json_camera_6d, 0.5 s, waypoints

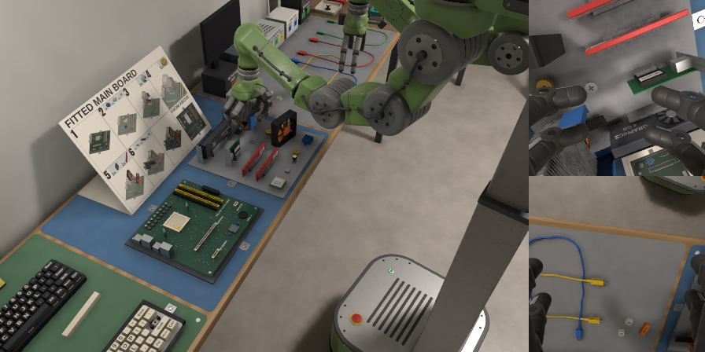R 276 -376 1469, 2 72 69, -32 66 -68, 126, tips 18 -74 147, 18 74 147, -18 74 147, -18 -74 147. L -51 -158 1367, -5 78 62, -76 38 -53, 51, tips 18 35 135, 18 -32 131, -18 -32 132, -18 32 131. Base. Camera 930, -2 -72 -69
{"right": {"position": [0.276, -0.376, 1.469], "rotation": [0.946, 0.209, -0.246, -0.322, 0.658, -0.680], "gripper": 0.126, "thumb": [0.018, -0.074, 0.147], "index": [0.018, 0.074, 0.147], "middle": [-0.018, 0.074, 0.147], "ring": [-0.018, -0.074, 0.147]}, "left": {"position": [-0.051, -0.158, 1.367], "rotation": [0.647, 0.498, -0.577, -0.761, 0.376, -0.529], "gripper": 0.051, "thumb": [0.018, 0.035, 0.135], "index": [0.018, -0.032, 0.131], "middle": [-0.018, -0.032, 0.132], "ring": [-0.018, 0.032, 0.131]}, "base": [0.000, 0.000, 0.000]}

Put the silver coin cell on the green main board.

{"right": {"position": [0.277, -0.376, 1.469], "rotation": [0.946, 0.209, -0.246, -0.322, 0.658, -0.680], "gripper": 0.126, "thumb": [0.018, -0.074, 0.147], "index": [0.018, 0.074, 0.147], "middle": [-0.018, 0.074, 0.147], "ring": [-0.018, -0.074, 0.147]}, "left": {"position": [-0.040, -0.158, 1.380], "rotation": [0.638, 0.514, -0.574, -0.770, 0.408, -0.490], "gripper": 0.035, "thumb": [0.018, 0.028, 0.131], "index": [0.018, -0.024, 0.130], "middle": [-0.018, -0.025, 0.131], "ring": [-0.018, 0.025, 0.131]}, "base": [0.000, 0.000, 0.000]}
